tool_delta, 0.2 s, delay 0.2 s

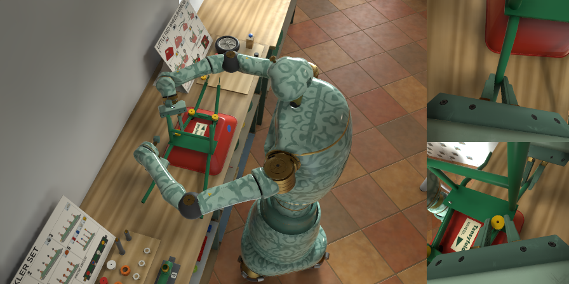R -150 1430 1115, 21 75 -63, -95 0 -31, 27. L -217 1494 968, 15 94 31, 90 0 -43, 15. Base. Camera 2391, 0 80 59, 100 0 0

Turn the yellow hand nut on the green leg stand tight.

R498496501453499556473 L499500500500500500485 B500500500
